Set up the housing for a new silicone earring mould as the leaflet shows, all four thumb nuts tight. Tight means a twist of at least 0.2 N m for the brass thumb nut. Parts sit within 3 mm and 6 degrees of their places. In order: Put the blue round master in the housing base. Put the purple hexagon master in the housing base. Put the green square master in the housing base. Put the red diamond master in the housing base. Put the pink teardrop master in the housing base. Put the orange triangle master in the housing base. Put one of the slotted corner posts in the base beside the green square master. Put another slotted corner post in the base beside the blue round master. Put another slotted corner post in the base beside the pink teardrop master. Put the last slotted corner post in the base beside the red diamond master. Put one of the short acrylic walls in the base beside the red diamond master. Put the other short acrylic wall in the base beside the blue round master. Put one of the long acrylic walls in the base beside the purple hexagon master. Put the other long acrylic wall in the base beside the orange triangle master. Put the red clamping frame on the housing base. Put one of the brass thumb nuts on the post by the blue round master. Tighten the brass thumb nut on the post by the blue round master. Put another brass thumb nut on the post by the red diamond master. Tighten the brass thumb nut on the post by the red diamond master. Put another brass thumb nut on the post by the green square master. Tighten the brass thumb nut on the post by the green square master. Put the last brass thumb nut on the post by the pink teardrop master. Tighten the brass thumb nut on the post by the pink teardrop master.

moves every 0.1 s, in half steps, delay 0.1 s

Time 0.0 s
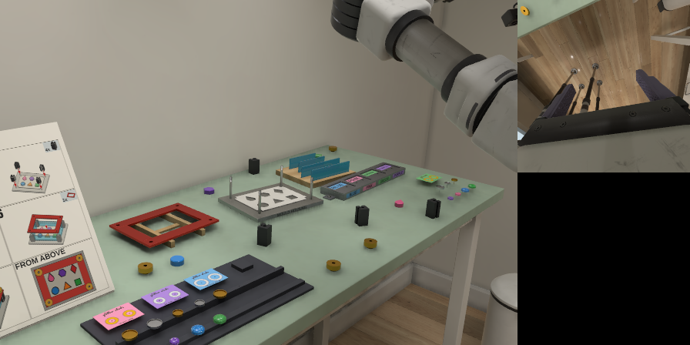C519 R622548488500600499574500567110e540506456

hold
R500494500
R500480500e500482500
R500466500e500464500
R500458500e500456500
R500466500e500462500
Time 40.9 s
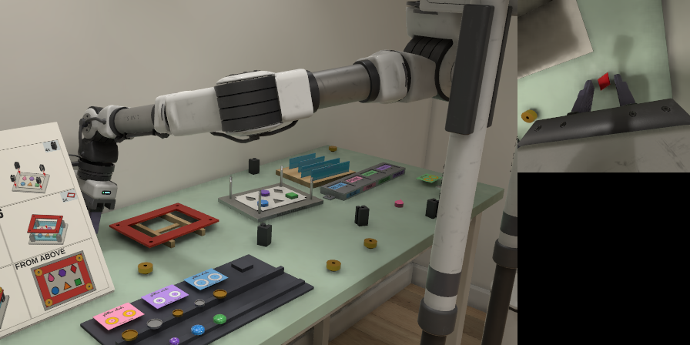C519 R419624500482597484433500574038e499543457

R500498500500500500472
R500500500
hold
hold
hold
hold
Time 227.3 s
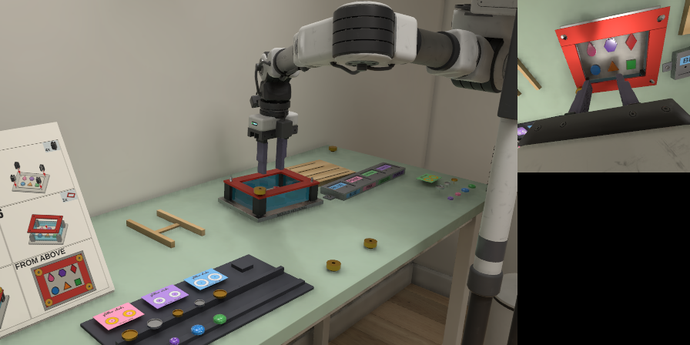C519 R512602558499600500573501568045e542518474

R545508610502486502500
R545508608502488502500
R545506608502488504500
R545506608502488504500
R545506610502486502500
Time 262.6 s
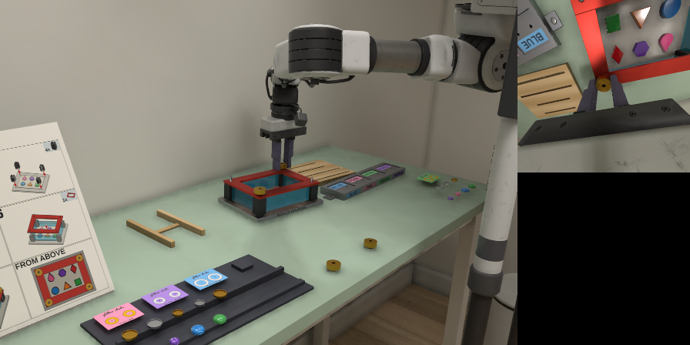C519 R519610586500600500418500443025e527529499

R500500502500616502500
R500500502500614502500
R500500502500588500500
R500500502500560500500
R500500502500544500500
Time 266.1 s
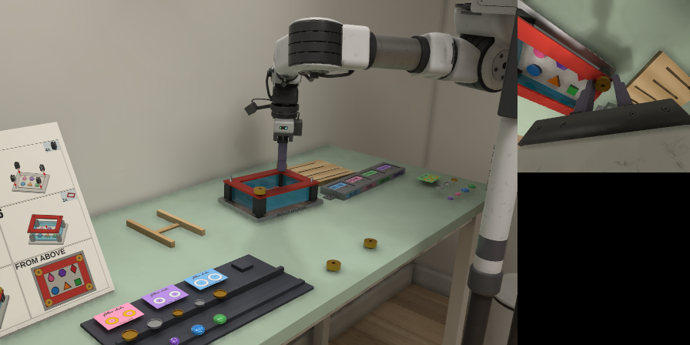C519 R519611586500600500494500600033e527526500

R500500500500396500500
R500500500502396500500e500508498
R500500500502394500500
R500500500500394500500
R500502500500410500486
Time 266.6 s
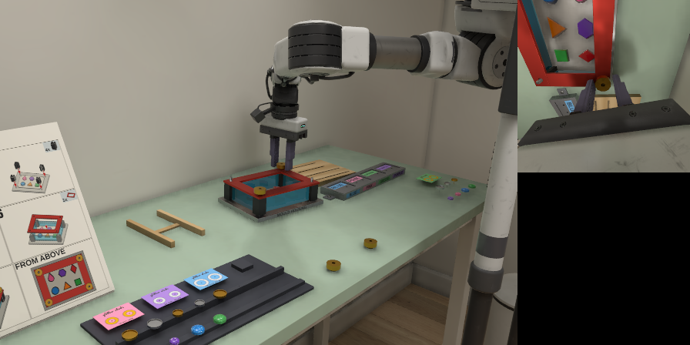C519 R519611586500600500410500544033e527527500

R500500500500482500500
R500500500500558500500
R500500500500596500500
R500500500500604500500
R498500500500604500500e502502496
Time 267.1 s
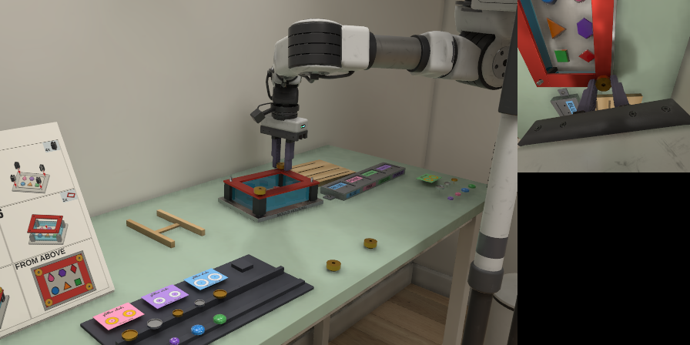C519 R519611586500600500428500569025e527527500

R498500500500604500500
R498500500500606502493
R498500500500606502504
R498500500498606502500
R498500502498604502500
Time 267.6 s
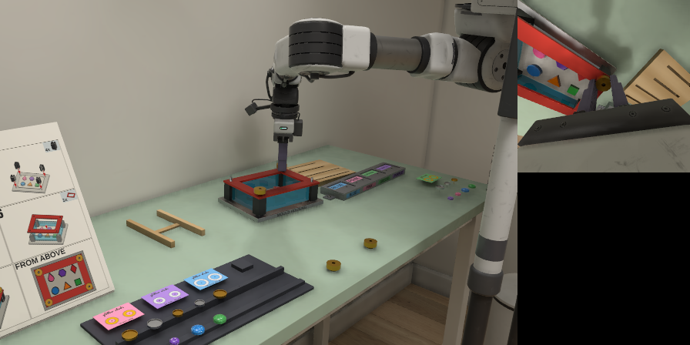C519 R519611586500600500525500597025e527526500

R498500502498604502500
R498500502500602500500
R500500500500496500500
hold
hold
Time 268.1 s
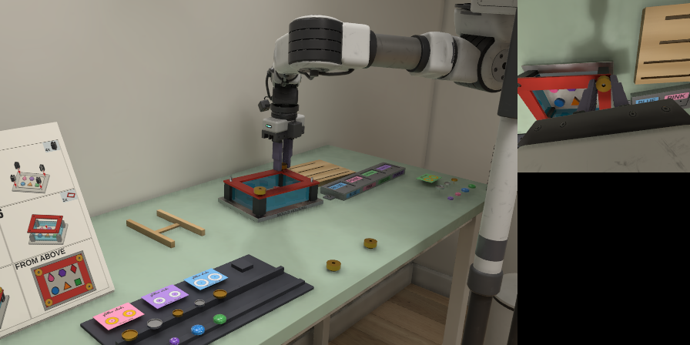C519 R519611586500600500558500581025e527525500

hold
hold
R502500500500512500490
R502500500500524500500
R500500500500530500500
R500500500500532500500
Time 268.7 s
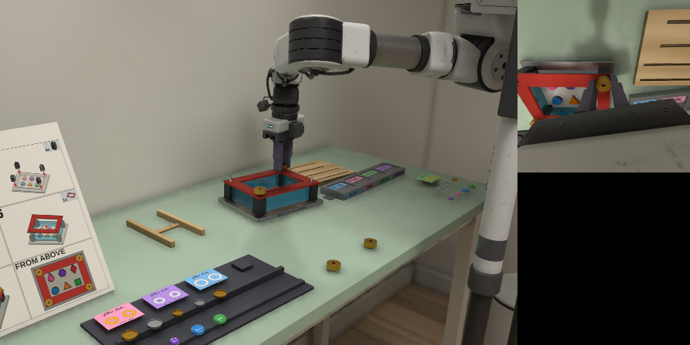C519 R519611586500600500563500577025e527525500

R500500500500534500500
R500500500500532500500
R500500500500522500500
hold
hold
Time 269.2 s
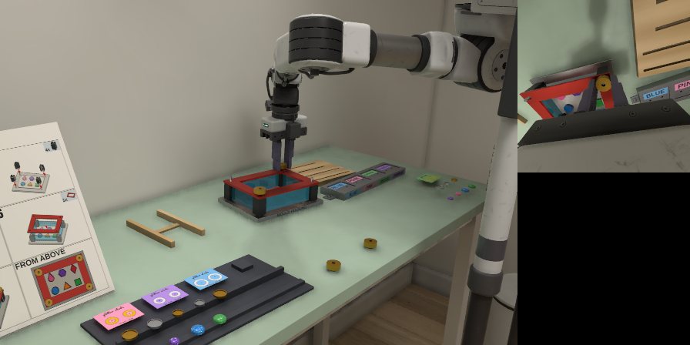C519 R519611586500600500580500560025e527525500

R500500502500502500510
R500500502500502500507
hold
hold
hold
hold
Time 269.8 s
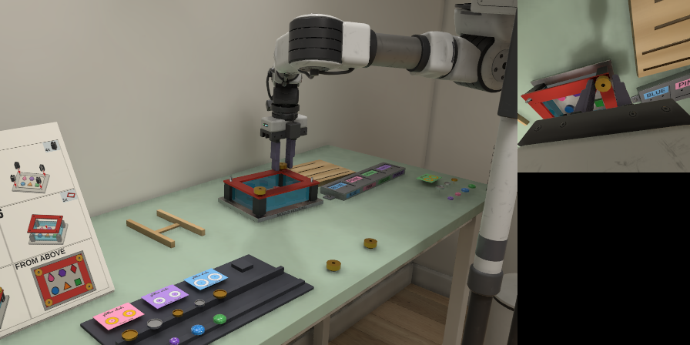C519 R519611586500600500581500559032e527525500

R500498498
R500484500500498500500
R502470498
R503462492500498500500
R504460481
R508470467
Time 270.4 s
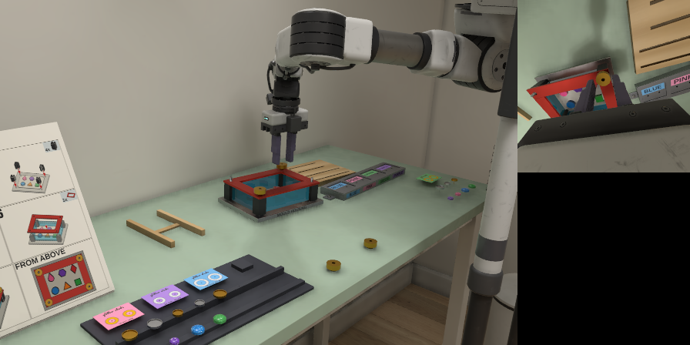C519 R519605585500600500580500560032e528522499

R513484452
R515492440
R515494438
R512496450
R507498469e517502470
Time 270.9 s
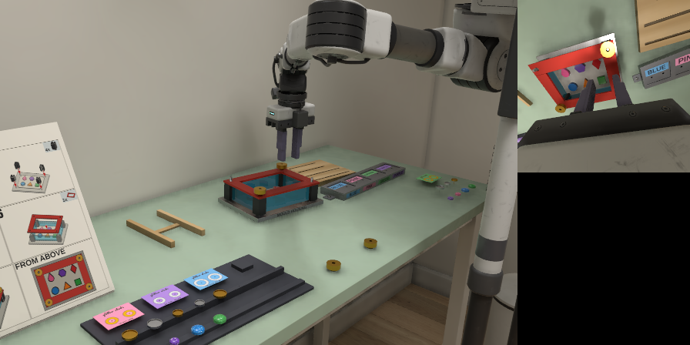C519 R522601573500600501580500560032e534517486

R502500486
hold
hold
hold
B496500500
B485500500
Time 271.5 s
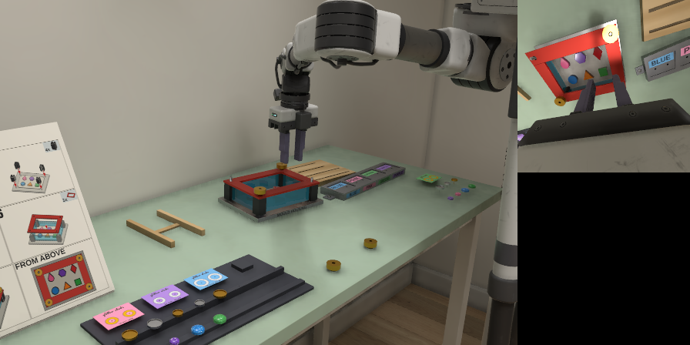C519 R523600568500600500580500560032e537518482

B470500501
B456500501
B446500501
B441500501
B443500501
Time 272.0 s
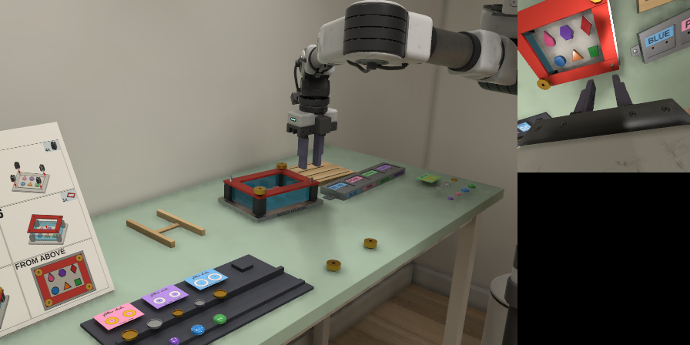C519 R536600557500600500580500560032e549518471

B450500500
B462500500
B476500500
hold
hold
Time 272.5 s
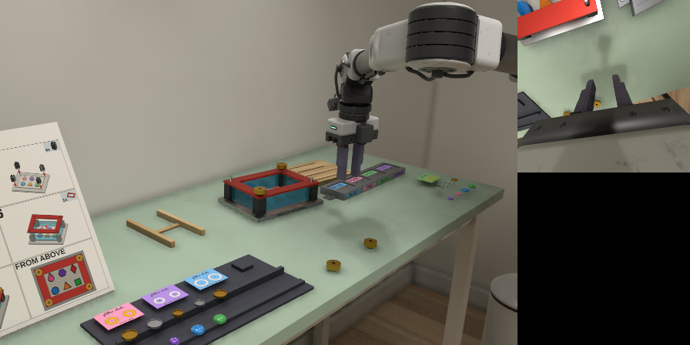C519 R554600540500600501580500560032e567518454

hold
R500500500
hold
hold
hold
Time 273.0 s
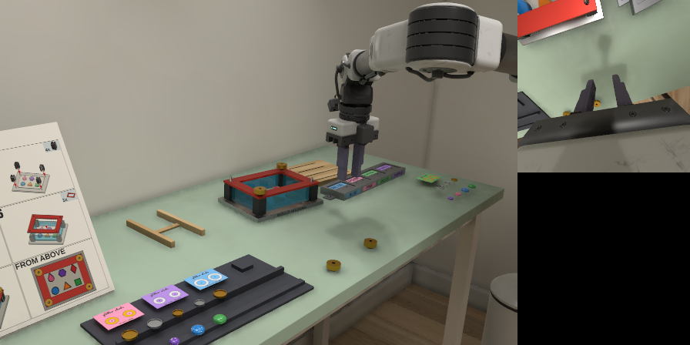C519 R553600541500600500580500560032e567518455

hold
hold
R503504488500490500512
R505508473500480500500
R511514452500464500500
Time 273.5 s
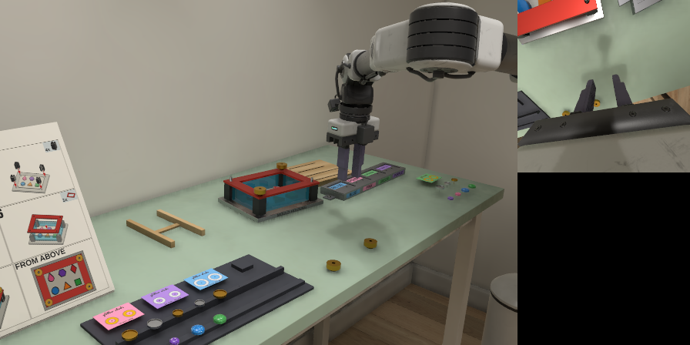C519 R554601539500600500577500564032e568518453

R515520436500448500500
R518522428500440500500
R517522424500438498500
R517524424500438498500
R518524426500440500500
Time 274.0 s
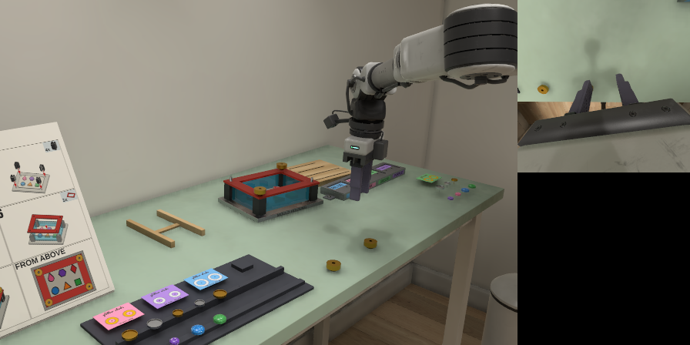C519 R557605523500600500543500590044e578517441

R516524432500446500500
R513522440500454500500
R510526465500472500500
R505526487498488500500
R500520498
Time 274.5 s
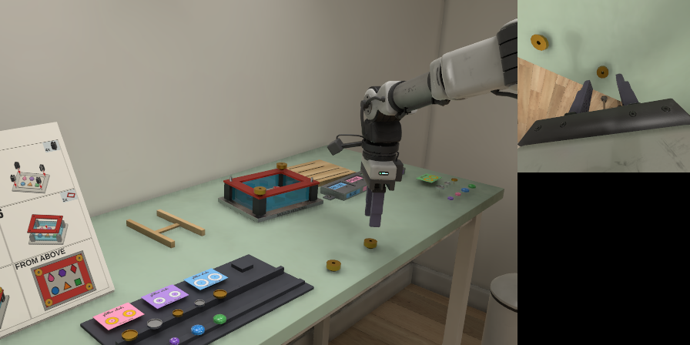C519 R562613507500600500499500600044e590520429

R498512500
hold
hold
R500500500
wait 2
R500512500500490498500
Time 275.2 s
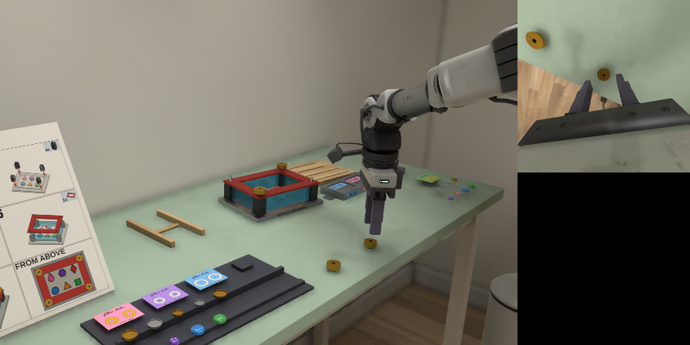C519 R561615507500600500499500600044e589520430

R500522500502480498500e500526496
R498530500502478498500
R500532498500480500500
R500530500500488500500
R500524500500494500500
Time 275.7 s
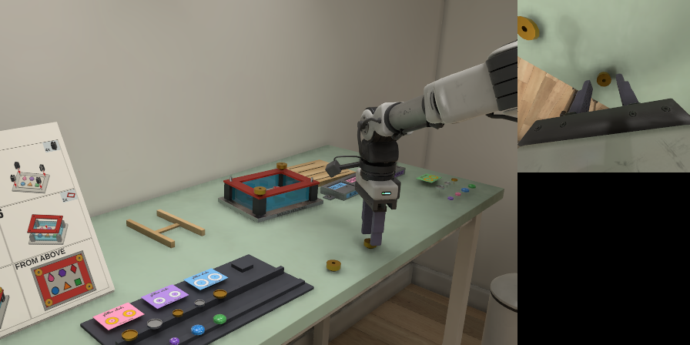C519 R561621507501600500483500599044e589526430

R500514500
R500504500
hold
R500500500500500500472
R500500500
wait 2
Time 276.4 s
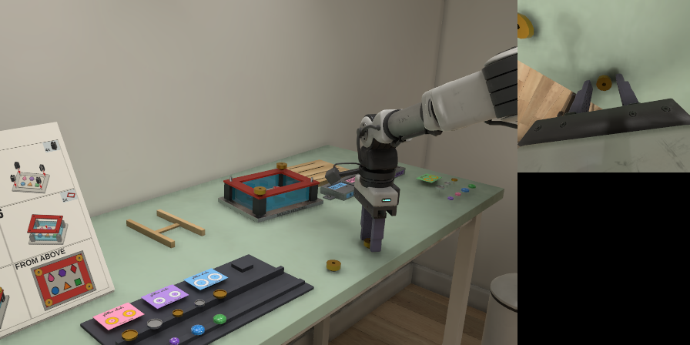C519 R561624507501600500482500598044e588528430

hold
hold
hold
hold
R500482502
R497464506500498500500
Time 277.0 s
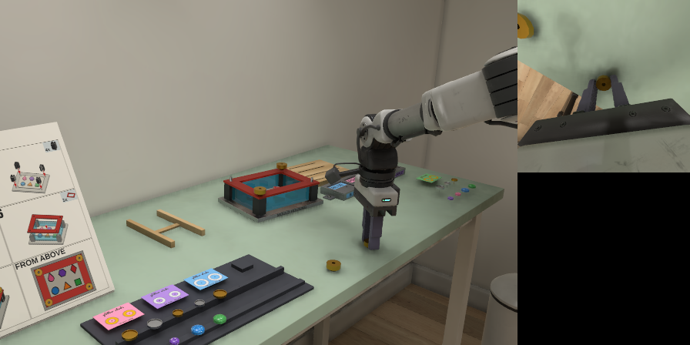C519 R561624507501600500482500598026e588527430

R489444525500486500500
R478436551500470500500
R466446574500458500500
R460466589500450500500
R459478597500444500500
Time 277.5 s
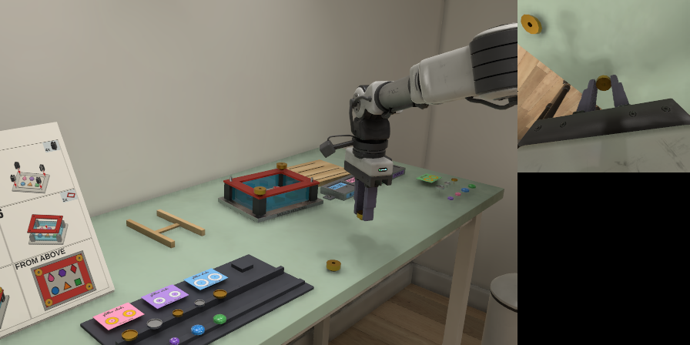C519 R556610519501600500459500591026e578523440

R457480600500444500500e431514580
R457480598500444502500e437512586
R457480598500444502500e445508583
R457480598500444502500
R459480597500444502500
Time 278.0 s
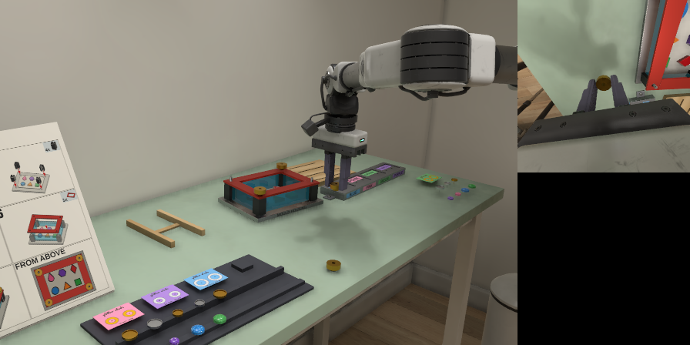C519 R544605545501600500419501559026e561525463

R462482591500448502500
R465486579502454502500
R478502551502470502500
R488518521
R496520504500498500500
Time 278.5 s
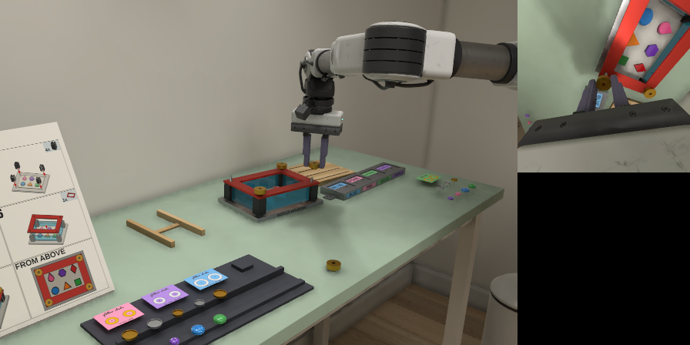C519 R536602564500600500403500525026e555525478

R500512500
R500506500500500500500
hold
hold
hold
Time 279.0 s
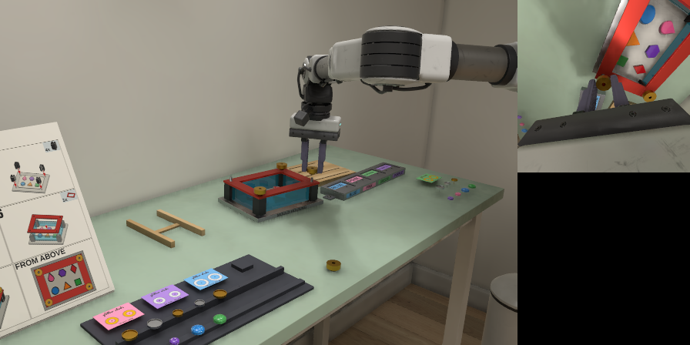C519 R536605564500600500403500524026e555527479

hold
R502502498
R502504498
R500506498
R500508498
R500508500
R500508500
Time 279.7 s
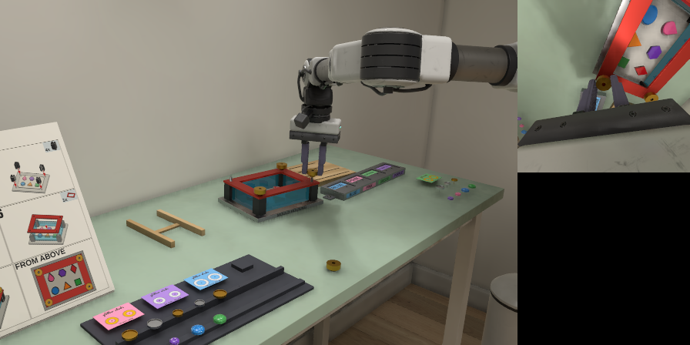C519 R536607564500600500403500524026e555528479

R500506500
R500506500
R500506500
R500504500
R500504500
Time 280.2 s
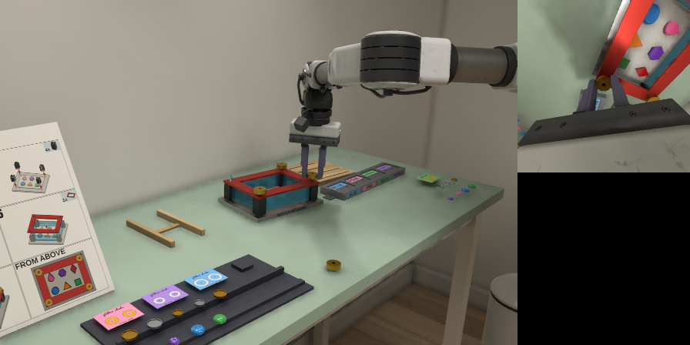C519 R536609564500600500403500524026e555529479

R500504500
hold
R500504500
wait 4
R500504500500546500500
R500504500500592500500
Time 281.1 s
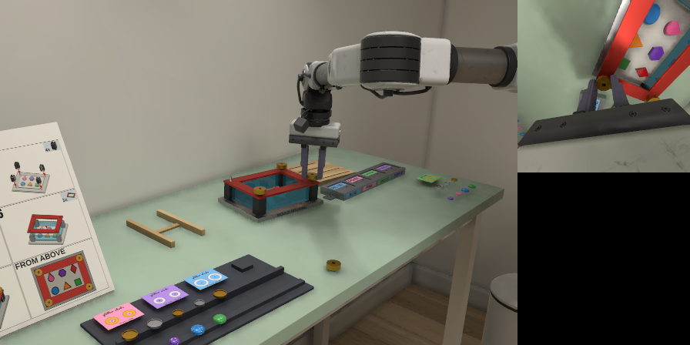C519 R536609564500600500403500524026e555529479

R502504500500612500500
R502504500500614500500
R502504500498616500500
R502504500498616500500
R502504500498614500500
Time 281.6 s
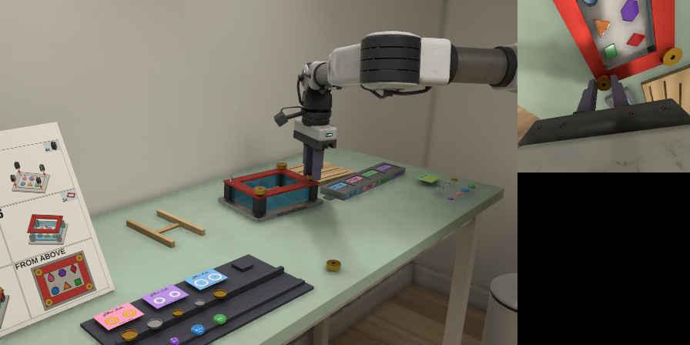C519 R536609564500600500472500596025e555529479

R500504498500614500504
R500504498500616500500
R500504500498616500500
R500504500498614500500e500510498
R500504500498598500510
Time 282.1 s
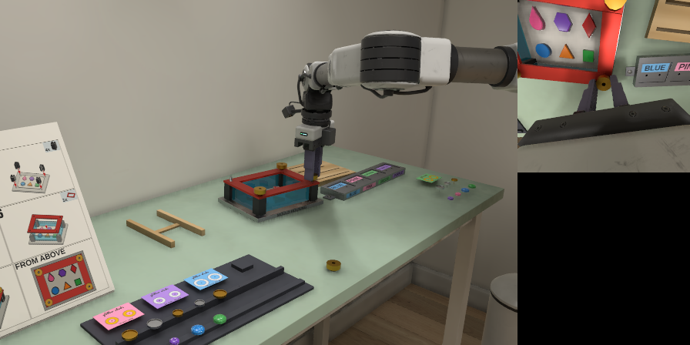C519 R536609564500600500561500579025e555529479

R500504498500520500508
R500502500500434500500
R500500500500388500500
R500500500500380500500
R500500500500380500500
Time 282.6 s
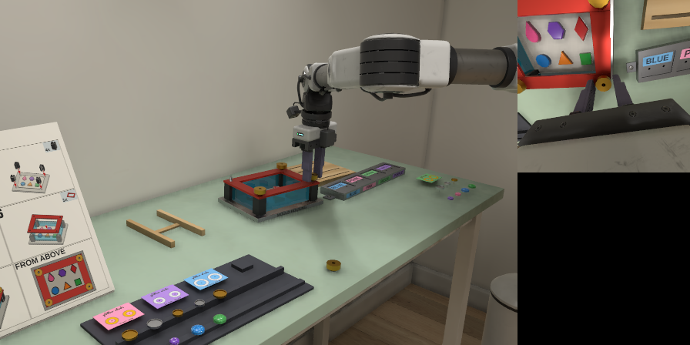C519 R536610564500600500547500588033e555530479

R500500500502380500500
R500500500502380500500
R500500500500380500500
R500500500500378500500
R500500500500378500500
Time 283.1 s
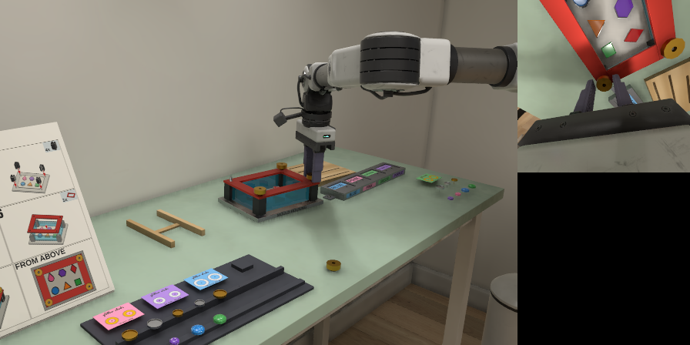C519 R536610564500600500453500588033e555529479

R500500500502380500500e500506500
R500500500502380500500
R500500500500380500500
R500498500500380500500
R500500500500380500500
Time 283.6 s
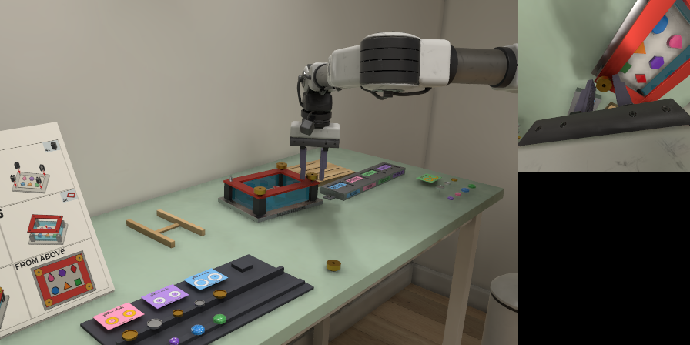C519 R536610564500600500400500497033e555529479

R500500500502378500500
R500500500502378500500
R500500500500380500500e500502500
R500500500500380500500
R500500500500380500500
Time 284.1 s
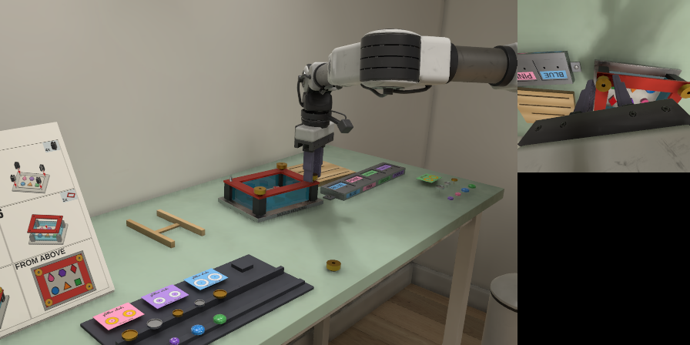C519 R536609564500600500457500410033e555529479

R500500500500380500500
R500500500500380500500
R500500500500380500500e500506498
R500500500502380500500
R500500500502378500500
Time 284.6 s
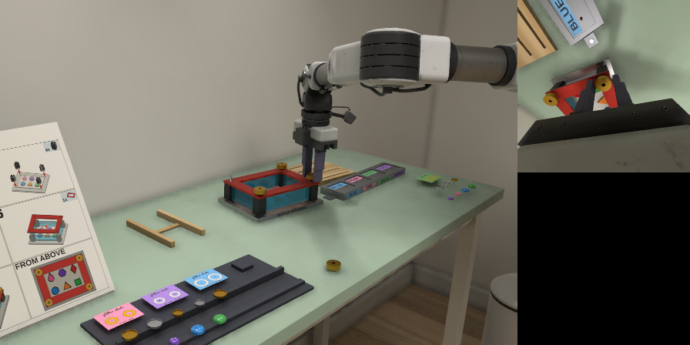C519 R536609564500600500561500421033e555528479

R500500500500394500486
R500500500500478500500
R500500500500566500500
R500500500498612500500
R500500500498620500500
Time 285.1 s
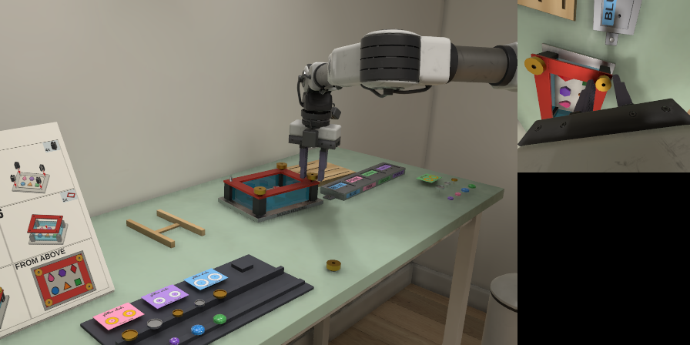C519 R536609564500600500588500452033e555529479

R502500500500620500500
R502500500500620500500
R502500500500620500492
R500500500500620500500
R500500498500620500504
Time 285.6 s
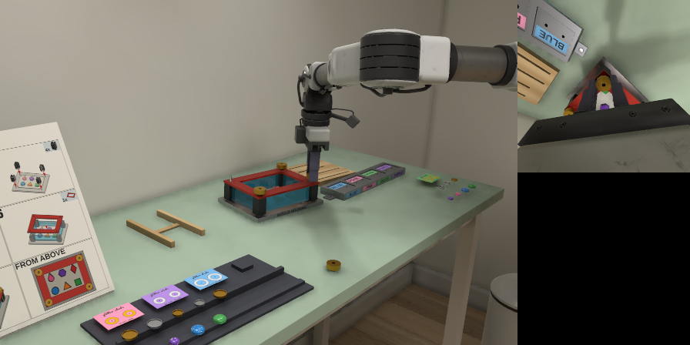C519 R536609564500600500498500400025e555528479

R500500498498622500500e500506500
R500500498498622500500
R500500500498620500500
R500500500500620500500
R500500498500620500500
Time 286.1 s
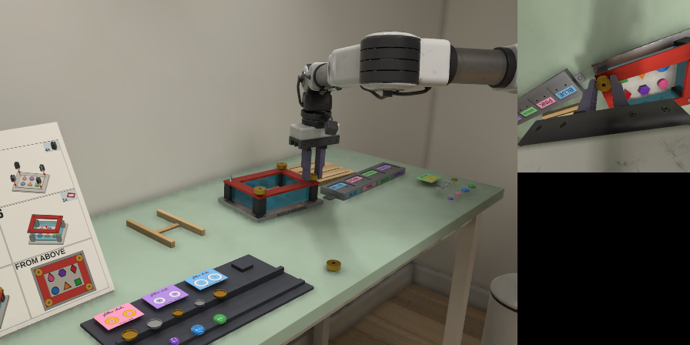C519 R536610564500600500410500457025e555529479

R500500498500620500500
R500500498498622500500
R500500498498622502500
R500500498500620500500
R500500498500620500500
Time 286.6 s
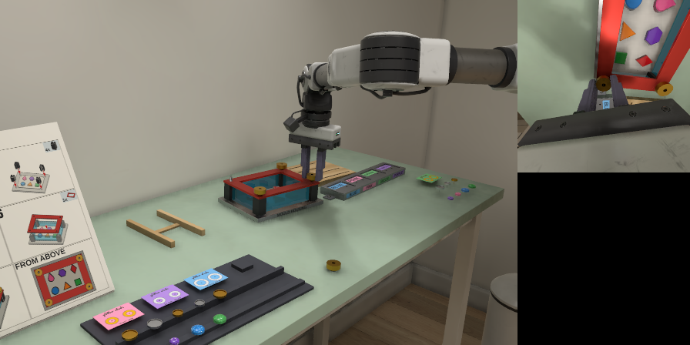C519 R536610564500600500421500561025e555529479

R500500500500620500500
R500500500498620500500
R500500498498620502500
R500500498500622500500
R500500498498622500500
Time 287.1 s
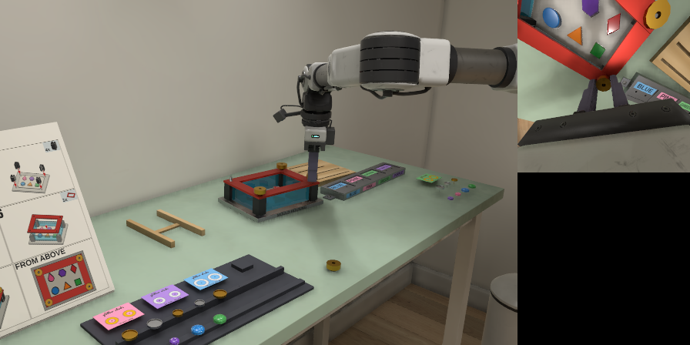C519 R536610564500600500518500598025e555529479

R500500498498620500500
R500500500500612500500
R500500500500572500500
hold
hold
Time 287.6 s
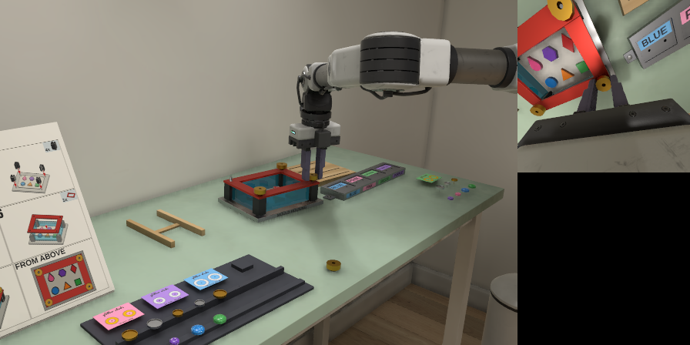C519 R536610564501600500592499540025e555529479

hold
R500500498500452500510e500504500
R500500498500404500508
R500500498500382500500
R500500500500378500500
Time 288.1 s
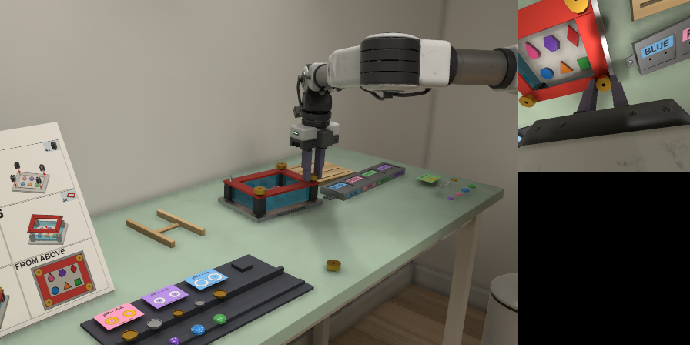C519 R536610564500600500566500575025e555529479

R500500500500378500500e500506498
R500500500500380500500
R500502500500380500500
R500502500500380500500
R500500500502380500500
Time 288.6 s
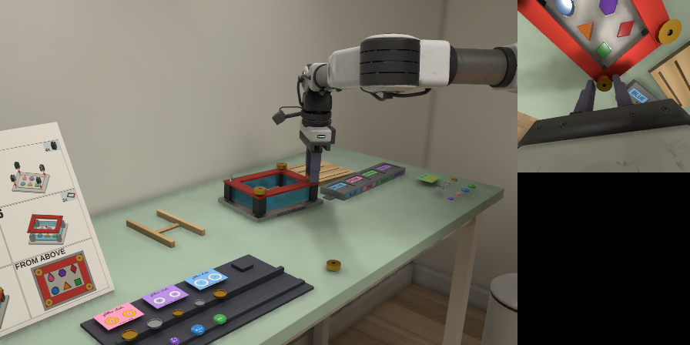C519 R536610564500600500463500593033e555530479

R500500500502378500500
R500500500500378500500
R500500500500380500500
R500500500500380500500
R502500500502380500500
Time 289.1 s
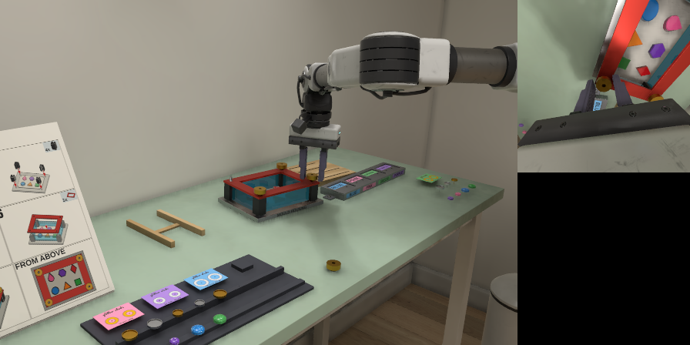C519 R536610564500600500402500519033e555529479

R500500500502380500500
R500500500500380500500e500502500
R500498500500380500500
R500500500500380500500
R500500500500380500500
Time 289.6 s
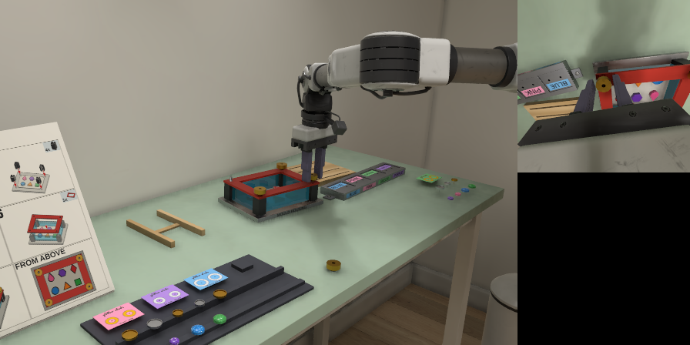C519 R536610564500600500447500415033e555529479

R500500500500380500500
R500500500502378500500
R500500500502378500500e500502500
R500500500500380500500
R500500500500380500500
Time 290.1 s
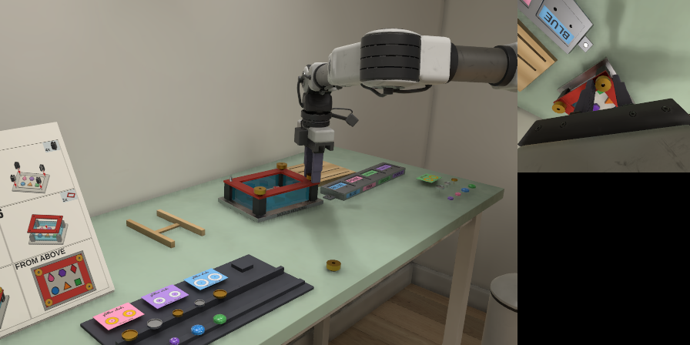C519 R536610564500600500552500415033e555528479

R500500500500380500500
R500500500500396500486e500502500
R500500500500478500500
R500500500500566500500
R500500500500610500500
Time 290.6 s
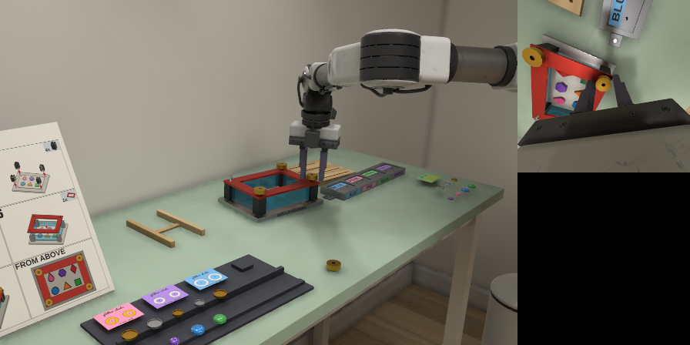C519 R536610564500600500595500469028e555528479

R502500500500620500500
R502500500498620500500
R502500500498622500492
R502500500500622500500
R502500500500620500504
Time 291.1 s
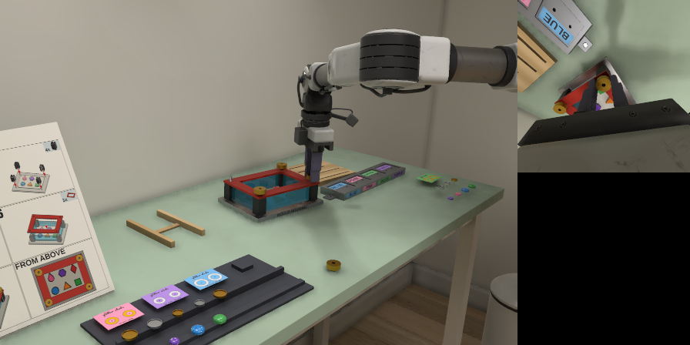C519 R536610564500600500519500402025e555528479

R502500498498620500500
R502500498498620500500e500508498
R502500498498620500500
R502500498498622500500
R502500498498622500500
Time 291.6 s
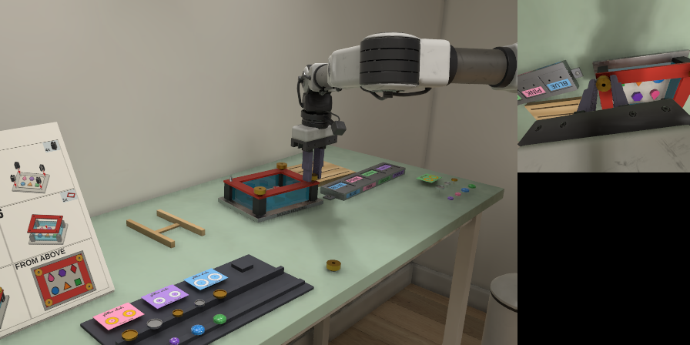C519 R536610564500600500422500438025e555530479

R502500498498620500500
R500500498498620500500
R500500498498620500500
R500500498498620500500
R500500498498622500500
